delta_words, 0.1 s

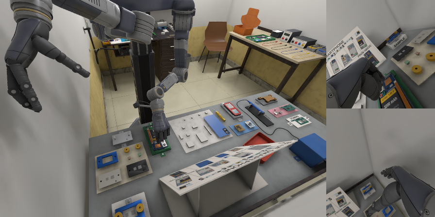R -217 183 261, 54 82 -21, -55 15 -82, 96, tips 15 -12 123, 21 106 124, 4 106 125, -13 107 122, -28 104 102. L -18 605 418, 6 94 -34, -17 34 92, 0, tips 21 -44 80, 18 -48 125, 6 -44 74, -10 -40 66, -23 -39 60. Base. Camera 654, 0 68 73, 100 -1 0

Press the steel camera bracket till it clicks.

R right 0 L right 8 up 6 away 3 tipaway 6 ccw 3 tipleft 1t501500500i500500500m500500501r500500500l500500500 B500500500
